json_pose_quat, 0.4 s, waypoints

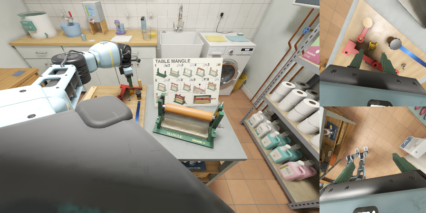R 307 -344 328, -1 0 -100, 0 -100 0, 110. L 466 674 110, 0 -1 -100, -38 -92 1, 50. Base. Head 45 46. Camera 126 57 574, 50 49 -72, 70 -71 0
{"right": {"position": [0.307, -0.344, 0.328], "rotation": [0.001, -1.000, 0.000, 0.004], "gripper": 0.110}, "left": {"position": [0.466, 0.674, 0.110], "rotation": [0.004, 0.981, -0.194, 0.000], "gripper": 0.050}, "base": [0.000, 0.000, 0.000], "head": [0.777, 0.800]}

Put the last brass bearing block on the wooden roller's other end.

{"left": {"position": [0.465, 0.675, 0.042], "rotation": [-0.003, 0.980, -0.198, -0.001]}, "head": [0.775, 0.800]}
